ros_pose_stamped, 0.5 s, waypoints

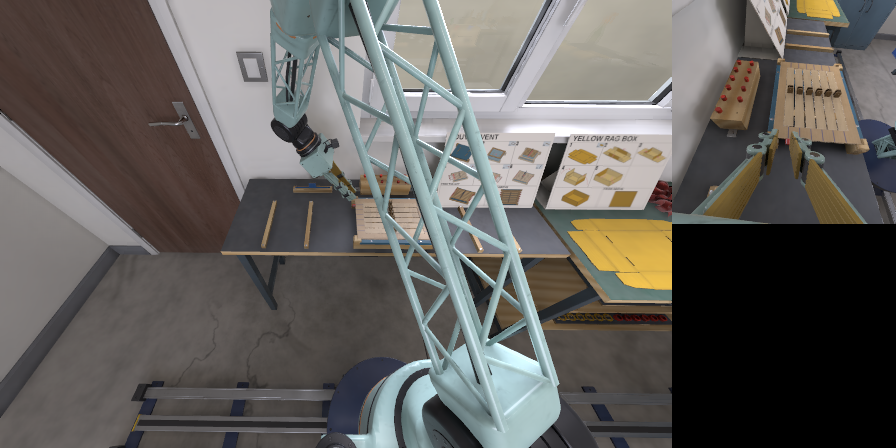R 722 156 104, -2 -58 -81, -100 7 -2, 24. Base. Head 0 50. Camera 57 210 707, 64 0 -77, 0 -100 0
pose: {position: {x: 0.7218, y: 0.1558, z: 0.1042}, orientation: {x: 0.649, y: -0.697, z: 0.215, w: 0.217}}
gripper: {position: 0.0239}
base: {forward: 0.0000, left: 0.0000, turn_left: 0.000}
head: {pan: 0.000, tilt: 0.877}

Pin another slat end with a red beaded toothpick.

pose: {position: {x: 0.7605, y: 0.1139, z: 0.1115}, orientation: {x: 0.601, y: -0.798, z: 0.031, w: 0.032}}
base: {forward: 0.0000, left: -0.0006, turn_left: 0.000}
head: {pan: 0.009, tilt: 0.877}
